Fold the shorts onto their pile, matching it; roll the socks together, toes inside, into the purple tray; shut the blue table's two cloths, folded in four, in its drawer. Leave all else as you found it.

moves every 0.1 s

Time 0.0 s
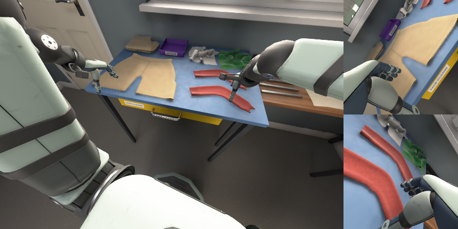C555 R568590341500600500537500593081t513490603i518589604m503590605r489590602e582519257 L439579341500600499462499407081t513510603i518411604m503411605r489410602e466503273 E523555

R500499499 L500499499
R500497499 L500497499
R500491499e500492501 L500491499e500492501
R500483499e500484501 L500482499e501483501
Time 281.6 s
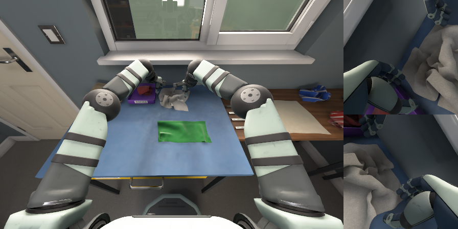C549 R522612390500600499490501600042t512512605i518567605m504567605r489567602e555553304 L483612395500600500475500403042t513488605i518433605m503434605r489433602e455557305 E500549

hold
B501500500
B507497500
B518491500
B528486499
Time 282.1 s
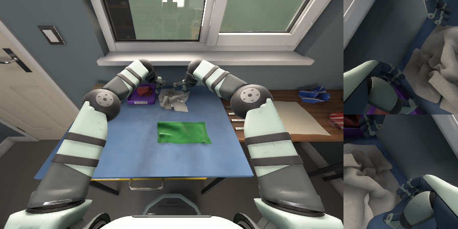C549 R522611391500600500490500600042t512512605i518567605m504567605r489567602e555553306 L484611396501600500475500403042t513488605i518433605m503434605r489433602e456558307 E500549

B532485499
R503502501 B528487499
B517492500
hold
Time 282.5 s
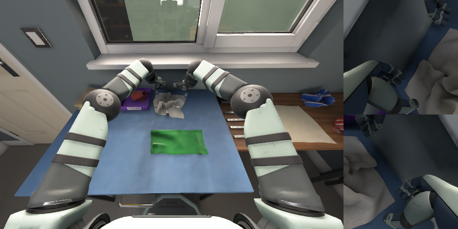C549 R522613389500600499490501600042t512512605i518567605m504567605r489567602e554553302 L483613394500600499475499403042t513488605i518433605m503434605r489433602e454557303 E500549

hold
L496498493501500500500
L499502498
hold
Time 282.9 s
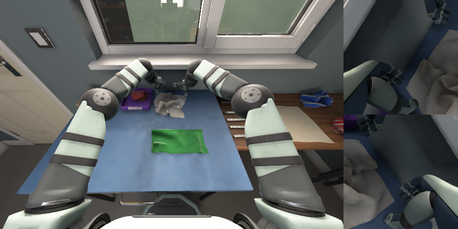C549 R522611390500600500490500600042t512512605i518567605m504567605r489567602e555553305 L483611395500600500474500403042t513488605i518433605m503434605r489433602e455557306 E500549

hold
hold
hold
hold
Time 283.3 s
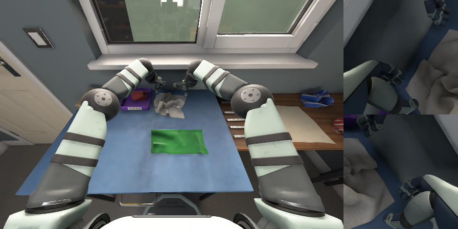C549 R522612390500600500490500600042t512512605i518567605m504567605r489567602e555553305 L483612395500600500474500403042t513488605i518433605m503434605r489433602e455557305 E500549

hold
R500503500t500502499i500498500m500498500r500498500 L500503500t500498500i500502500m500502500r500501500
R499505501t500504499m500499500 L500506501t500496500m500501500
R499509502t501509499i500496500m500498500 L500510503t500492499i500505500m500502500
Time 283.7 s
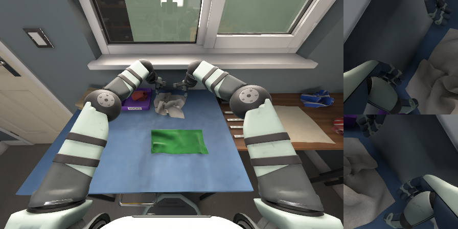C549 R522613391500600499490501600039t513514604i517565605m504566605r489566602e554554305 L483613396500600500474500403040t513487605i518434605m504435605r489434602e456558306 E500549

R499512503t500501500i500499500m499500500 L499512504t500499500i500501500m500501500r500501500
R499514503t500498500m500499500 L499515503
R499514502 L500515502
R499515500 L499516500
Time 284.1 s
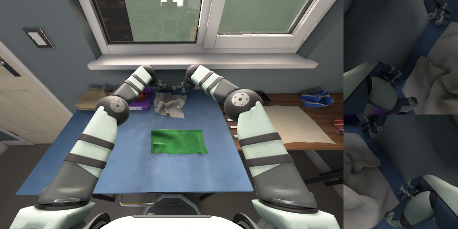C549 R521619392500600499490501600037t513515604i518564605m503565605r489565602e552558306 L483619398500600500475500403037t513485604i518436605m504436605r489435602e460565306 E500549

R500515499 L500515498
R501512499 L499512498
R501508498 L499509497
R501504498 L499505497
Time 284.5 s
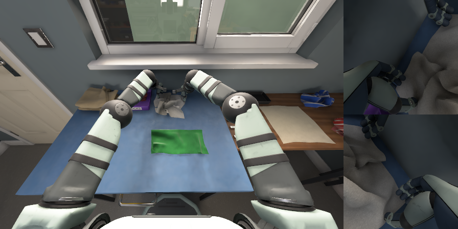C549 R521624393500600499491501600038t513514604i518564605m504565605r489565602e552561306 L483625399500600500475500403037t513485605i518435605m504436605r489435602e461568307 E500549

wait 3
R500499498
hold
L500499496
hold
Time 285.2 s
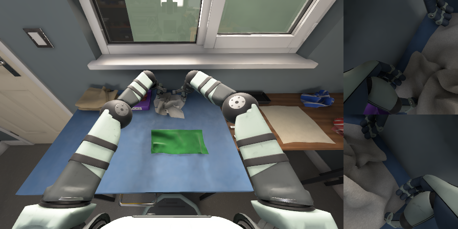C549 R521624393500600499491501600038t513514604i518564605m504565605r489565602e552561307 L483625399500600500474500403037t513485605i518435605m504436605r489435602e461568307 E500549

L499499496
hold
hold
hold
R500501498 L500501496
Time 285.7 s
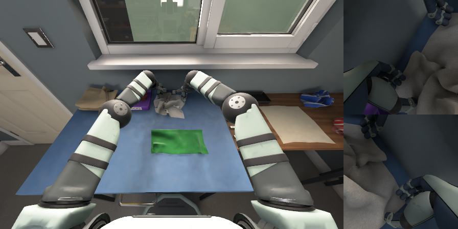C549 R521624393500600499491501600038t513514604i518564605m504565605r489565602e552561307 L483625398500600500475500403037t513485605i518435605m504436605r489435602e460568307 E500549

R500502498 L500502496
R501504498 L499503497
R501504498 L499504497
R501505498 L500504497
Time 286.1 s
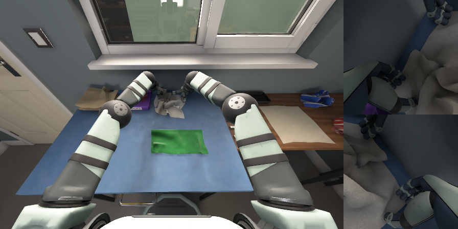C549 R521625393500600500491500600037t513514604i518564605m504564605r489565602e552562307 L483626399500600500475500403037t513485605i518435605m504436605r489435602e460569307 E500549

Rt500500501 L500505497
R501506498i500501501 Lt500501500
Rm499501501
R500506498 L500506498
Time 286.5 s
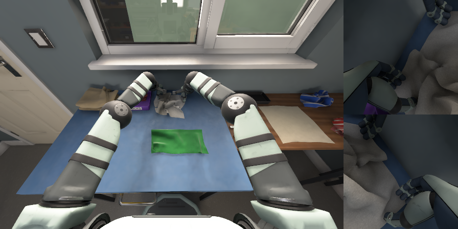C549 R521625394500600500491500600037t513514605i518564605m504564605r489565602e552562308 L483627399500600500475500403037t513485604i518435605m504436605r489435602e460569308 E500549

Lt500502500
R501506498
Ri501501500 Lm500499500
Rt500499500
Ri501502500 Lt500502501
Rt500502500i500498500m500499500r500498500 Lt500500501i500502500m500501501r500502500
Rt500505500i500494500m500495500r500495500 Lt500496500i500505500m500504500r500505500
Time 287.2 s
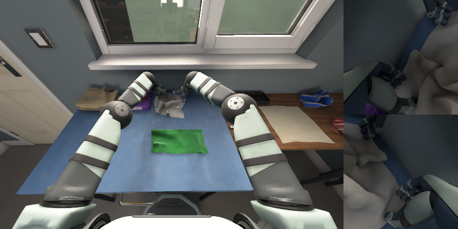C549 R521625394500600500491500600036t513515605i518564606m503564605r489564602e552562308 L483627399500600500475500403036t512485605i518436605m504436605r489436602e460569308 E500549

R501505498 L500505498t500496500m500505500
Rt500506500i500494500m500495500r500495500 Lt500495500i500505500m500505500r500505500
Rt500505500i500494500m500495500r500495500 Li500505500m500505500r500505500
Rt500505500i500494500m500495500r500495500 Lt501495500i500505500m500505500r500505500
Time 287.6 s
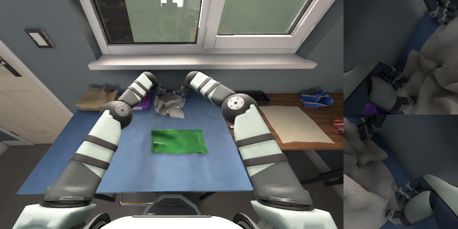C549 R521625394500600500491500600025t513519605i518556606m503557605r489558602e552562308 L483627399500600500475500403027t512482605i518443605m504442605r489442602e460569308 E500549

Rt500506500i500494500m500495500r500495500 Lt501495500i500505500m500505500r500505500
R500505499t500506500i500494500m500495500r500495500 Lt501495500i500505500m500505500r500505500
Rt500506500i500494500m500495500r500495500 Lt500495500i500505500m500505500r500505500
Rt500507499i500493499m500495500r500495500 Lt500495500i500505500m500505500r500505500
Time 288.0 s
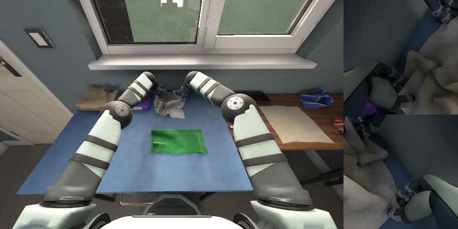C549 R521625394500600500491500600013t512524605i518549606m503551605r489551602e551562308 L483627399500600500475500403017t512478605i518448605m504448605r489449602e460569308 E500549

Rt500507499i500493499m500495500r500495500 Lt500494500i500505500m500505500r500505500
Rt500506500i500494500m500495500r500495500 L499505498t501494500i500506500m500505500r500505500
R500504498t500505500i500495500m500495500r500495500 Lt501494500i500506500m500505500r500505500
Rt500505500i500494499m500495500r500495500 Lt500494500i500506500m500505500r500505500
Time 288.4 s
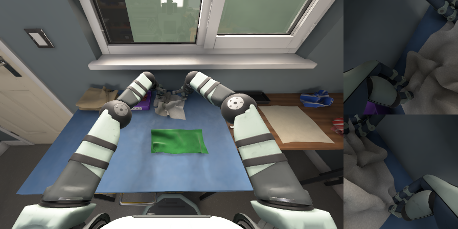C549 R521625394500600500491500600002t512529605i518543606m503545606r489545602e551562308 L483626399500600500475500403005t513472605i518455606m504454605r489455602e460569308 E500549

R500505499500500500500t500507499m500494499r500495500 L500505498t500494500i500506499m500505500r500505500
Rt501502500m500494500r500494500 Lt500493499i500506498m500505500r500505500
Rt501504499i500498499m500496500 L500505498t500497499i500506498m500506500r500505500
Rt501510497i499495498m501498498 Lt501492498m500502499
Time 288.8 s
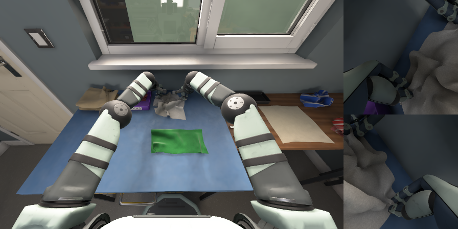C549 R521625394500600500491500600000t512529606i518542605m503541606r489539602e551562308 L483626399500600500475500403000t513471605i519458606m503459606r489461602e460569308 E500549

Rt502516495i499492497m501498498 Lt501486496i498507497m500502498
Rt502520493i498490496m501496497 Lt502480493i498510496m500503497
hold
hold
Ri500490496
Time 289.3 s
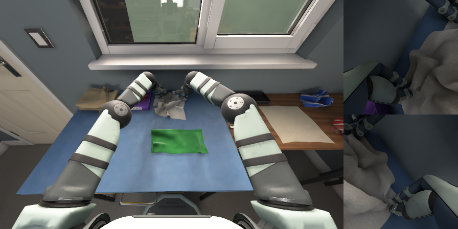C549 R521625394500600500491500600000t511530605i516542605m504542605r489539602e551562308 L483626399500600500475500403000t512470605i519457606m503458605r489462602e460569308 E500549

R501504498
hold
R501505499
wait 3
L500506498
hold
hold
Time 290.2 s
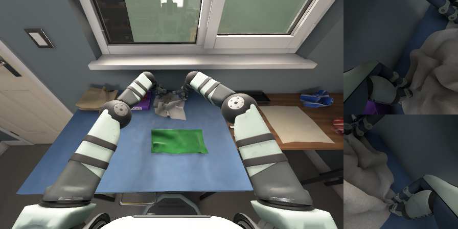C549 R521625394500600500491500600000t512530605i518541605m504542605r489539602e552562308 L483626399500600500475500403000t512470605i519457606m503458605r489462602e460569308 E500549

L500505498
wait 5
R501500497 L500499496
R502493496 L501492494
R503482494 L501481491i498511496
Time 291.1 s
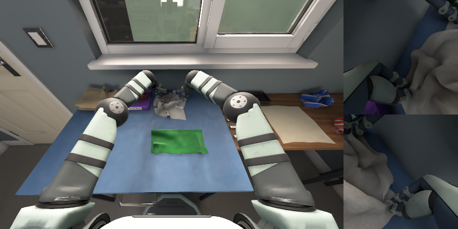C549 R521623392500600499491501600000t512530605i518541605m504542605r489539602e553560306 L483625397500600499475499403000t512469605i519458606m503458605r489462602e458566306 E500549

R504471492 L501471488500499500500
R506468489 L501467484500498500500m501505498
R506470488 L501470483500498500500t502481493
R506472488 L500472483500497500500
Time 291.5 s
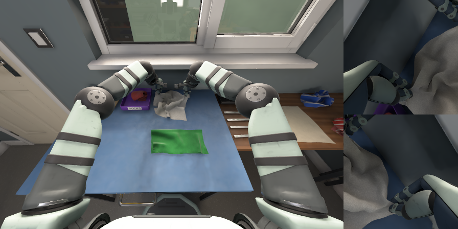C549 R524611389500600500491500600000t512530605i518541605m504542605r489539602e557552304 L484612392500600500477500403000t512470605i519459605m503458605r489462602e452555305 E500549

R506473487 L501473482500497500500
R507473486 L501473481500497500500
R507472485 L501473480499497500500
R507472484 L501472480499497500500
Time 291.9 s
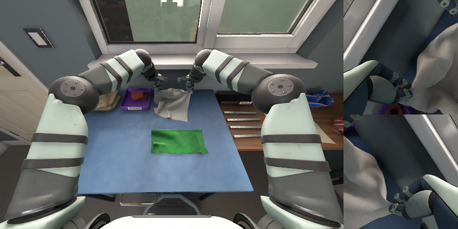C549 R526600384500600500490500600000t512530605i518541605m504542605r489539602e563544300 L485601385500600500481500402000t512470605i519459605m503458606r489462602e447545301 E500549

R506472484 L501472480500497500500
R505473485501500500500 L500473481502497500500
R504472485503500500500 L499473481503497499500
R504472484504500500500e514489490 L500472481503498499500e489487491
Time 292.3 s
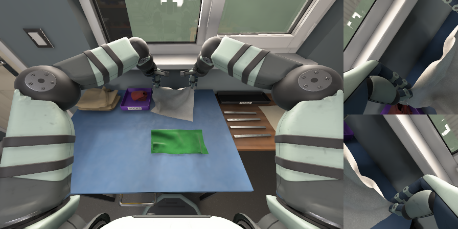C549 R528588378500600503490497599000t512530605i518541605m504542605r489539602e568536296 L485589377500600503485503401000t512470605i519459605m503458606r489462602e442537296 E500549

R504472484504500500500 L500472481504498499500
R505472484504500500500 L500472482504498500500
R504472484504500501500 L500473482504498500500
R504472483504500501500 L500472481504498499500
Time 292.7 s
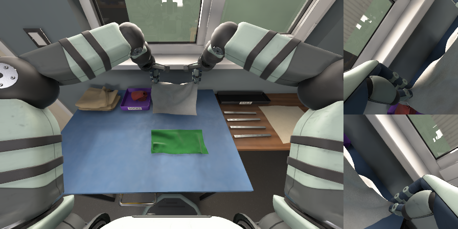C549 R530577372499600509490491599000t512530605i518541605m504542605r489539602e574531290 L485578371501600509488509401000t512470605i519459605m503458606r489462602e438531291 E500549

R503472483504500500500 L500472481504498499500
R503472483504500500500 L500472482504498500500
R502473483504500500500 L500473482504498500500
R502478486504500501500 L501478485504498499500
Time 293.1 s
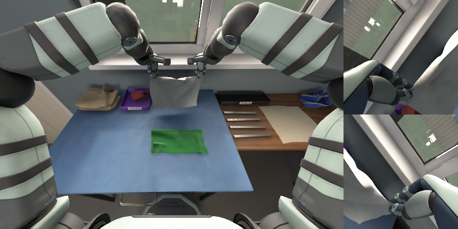C549 R531567366499599514490486599000t512530605i518541605m504542605r489539602e578525284 L485568365501599514491514401000t512470605i519459605m503458606r489462602e435525285 E500549

R501483489 L500484489
R501491494501500500500 L499491494501499500500
hold
hold
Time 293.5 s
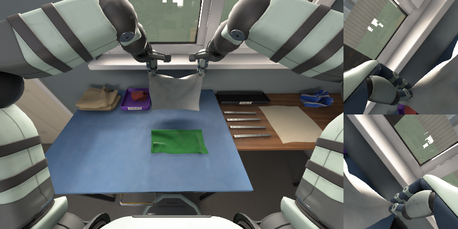C549 R532562364499599517490483598000t512530605i518541605m504542605r489539602e579524281 L485563362501599517492517402000t512470605i519459605m503458606r489462602e435523283 E500549

hold
hold
hold
hold
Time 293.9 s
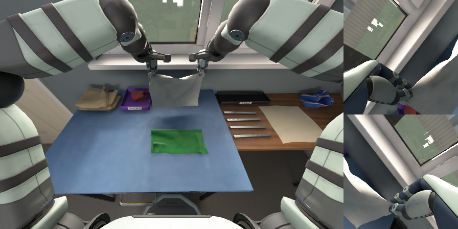C549 R532562364499599517490483598000t512530605i518541605m504542605r489539602e579524281 L485563362501599517492517402000t512470605i519459605m503458606r489462602e435523283 E500549

hold
L500500501
hold
hold
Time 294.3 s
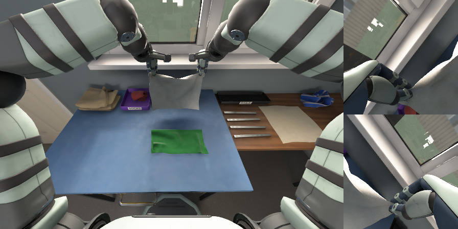C549 R532562364499599517490483598000t512530605i518541605m504542605r489539602e579524281 L485563363501599517493517402000t512470605i519459605m503458606r489462602e435523283 E500549

hold
L500499499
hold
hold
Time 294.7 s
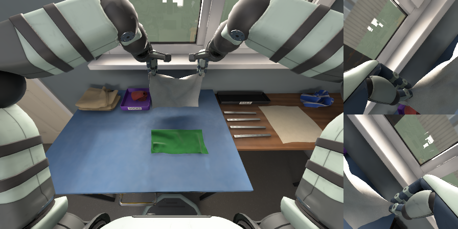C549 R532562364499599517490483598000t512530605i518541605m504542605r489539602e579524281 L485563363501599517492517402000t512470605i519459605m503458606r489462602e435523283 E500549

hold
hold
hold
hold
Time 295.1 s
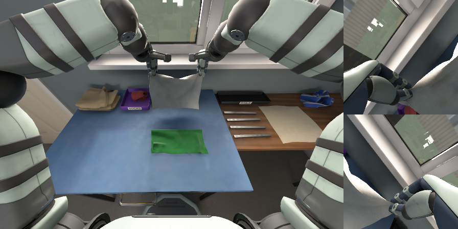C549 R532562364499599517490483598000t512530605i518541605m504542605r489539602e579524281 L485563363501599517492517402000t512470605i519459605m503458606r489462602e435523283 E500549

hold
hold
hold
hold
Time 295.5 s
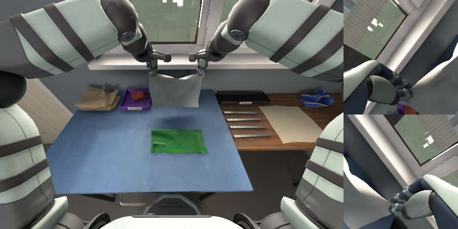C549 R532562364499599517490483598000t512530605i518541605m504542605r489539602e579524281 L485563363501599517492517402000t512470605i519459605m503458606r489462602e435523283 E500549

hold
hold
hold
hold
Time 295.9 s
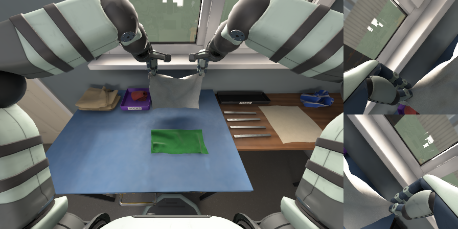C549 R532562364499599517490483598000t512530605i518541605m504542605r489539602e579524281 L485563363501599517492517402000t512470605i519459605m503458606r489462602e435523283 E500549

hold
hold
hold
hold
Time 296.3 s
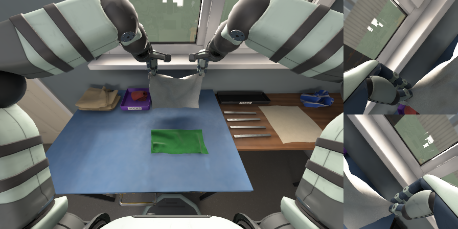C549 R532562364499599517490483598000t512530605i518541605m504542605r489539602e579524281 L485563363501599517492517402000t512470605i519459605m503458606r489462602e435523283 E500549

hold
hold
hold
B496504500
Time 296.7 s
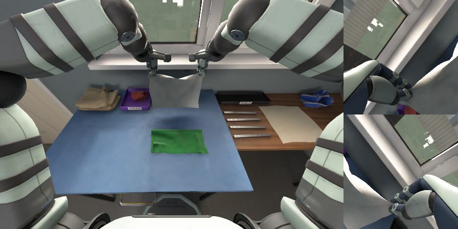C549 R532562364499599517490483598000t512530605i518541605m504542605r489539602e579524281 L485563363501599517492517402000t512470605i519459605m503458606r489462602e435523283 E500549

B488511500
B478520500
B469528500
B461535500
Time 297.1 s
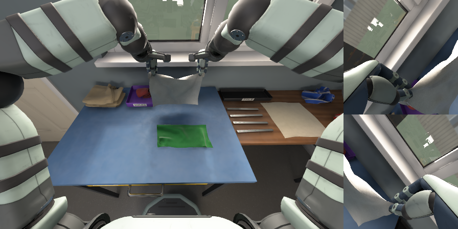C549 R531563363498599516490483598000t512530605i518541605m504542605r489539602e578523280 L484563362501599517492517402000t512470605i519459605m503458606r489462602e434523282 E500549

B456540501
B452543501
B450544500
B450544500
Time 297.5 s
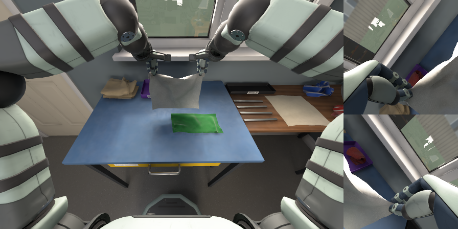C549 R532562363499599517490483598000t512530605i518541605m504542605r489539602e582524284 L485563363501599517493517402000t512470605i519459605m503458606r489462602e437523286 E500549

B453542500
B457539501
B463533500
B471526500
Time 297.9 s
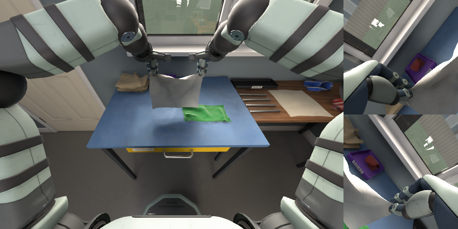C549 R532562364499599517490483598000t512530605i518541605m504542605r489539602e581524284 L485563363501599517493517402000t512470605i519459605m503458606r489462602e438523286 E500549

B480518500
B490510500
hold
hold
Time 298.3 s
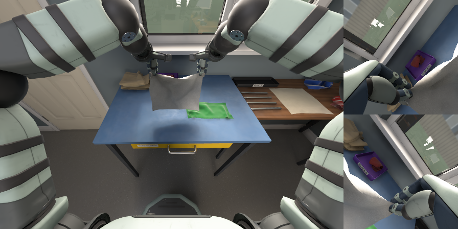C549 R532563364499599517491483598000t512530605i518541605m504542605r489539602e579524282 L485564363501599517492517402000t512470605i519459605m503458606r489462602e436523284 E500549

hold
hold
hold
hold
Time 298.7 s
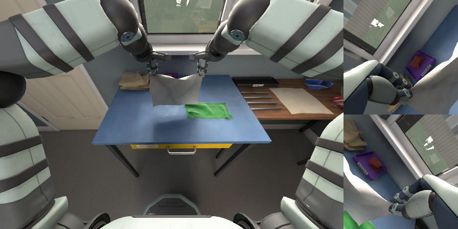C549 R532562364499599517490483598000t512530605i518541605m504542605r489539602e579524282 L485563363501599517492517402000t512470605i519459605m503458606r489462602e435523284 E500549

hold
hold
hold
hold
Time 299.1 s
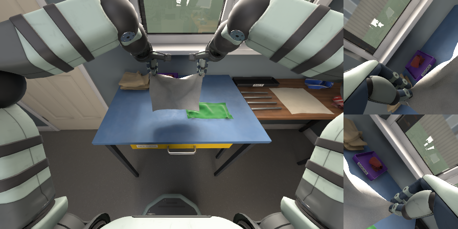C549 R532562364499599517490483598000t512530605i518541605m504542605r489539602e579524281 L485563363501599517492517402000t512470605i519459605m503458606r489462602e435523283 E500549

hold
hold
hold
hold
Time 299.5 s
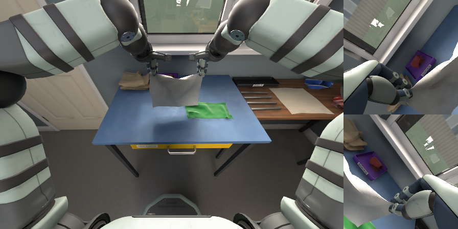C549 R532562364499599517490483598000t512530605i518541605m504542605r489539602e579524281 L485563363501599517492517402000t512470605i519459605m503458606r489462602e435523283 E500549

R494499500 L493499500
R487499501 L486499501
R479499503 L477499503
R474498504501501500500 L472499504
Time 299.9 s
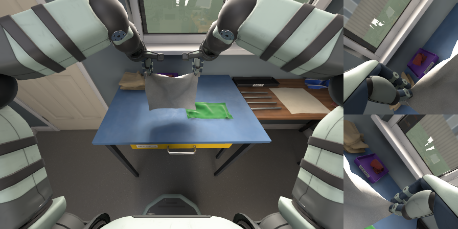C549 R526562365499599517491483598000t512530605i518541605m504542605r489539602e575523283 L478563364501599517493517402000t512470605i519459605m503458606r489462602e431523283 E500549

R473498504 L470499503501499500500
R474499503501501500500 L471499502
R476499501 L473499501
R477500500500501500500 L474500500
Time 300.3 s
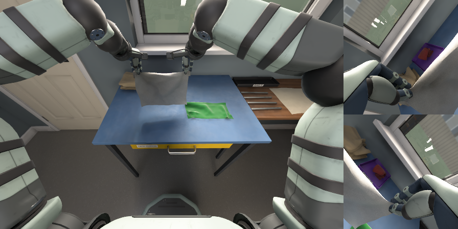C549 R515562366499598517492483598000t512530605i518541605m504542605r489539602e565522285 L467563365501598517493517402000t512470605i519459605m503458606r489462602e424525280 E500549

R478504500500501500500 L475504500500499500500
R479508499501502500500 L476508499
R483510499 L480510499500499500500
R488509499 L486509499500499500500
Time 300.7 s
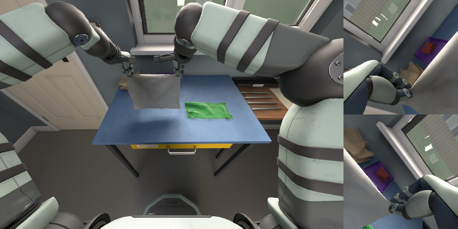C549 R507566366499598518494482598000t512530605i518541605m504542605r489539602e557523286 L457567365501598517495517402000t512470605i519459605m503458605r489462602e417527278 E500549

R495505499 L494505499
hold
R502500498
L501499498
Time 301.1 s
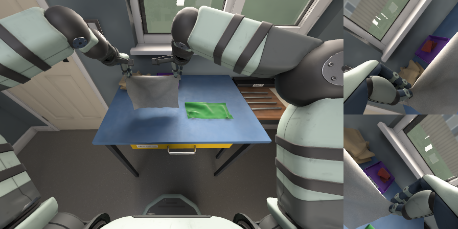C549 R506567366499598518494482598000t512530605i518541605m504542605r489539602e556524287 L456568365501598517495517402000t512470605i519459605m503459605r489462602e415528278 E500549

hold
L500499499
hold
hold
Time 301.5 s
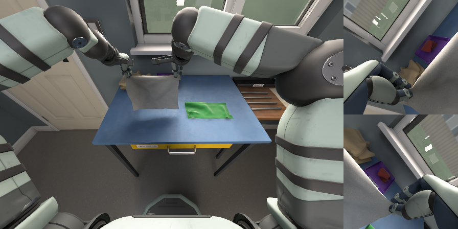C549 R506567366499598518494482598000t512530605i518541605m504542605r489539602e556524287 L456568365501598517495517402000t512470605i519459605m503459605r489462602e415528278 E500549

hold
hold
R502499499
L502499499
